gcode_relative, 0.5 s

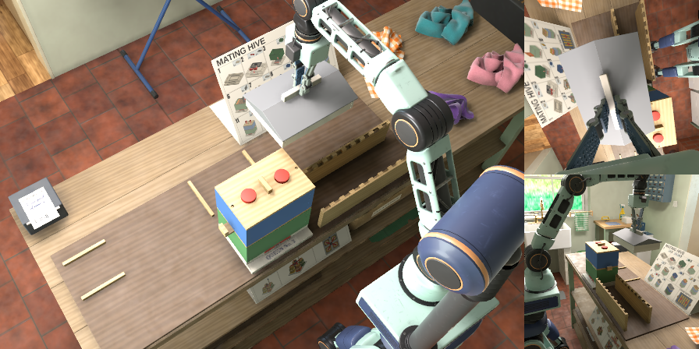R 564 21 1265, 1 0 -100, -100 -1 -1, 14. Base. Camera -150 660 2403, 41 -30 -86, -57 -82 2

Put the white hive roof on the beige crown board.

G91 G1 X-65.2 Y100.3 Z5.9 A0.1 B0.1 C0.0 S0.2
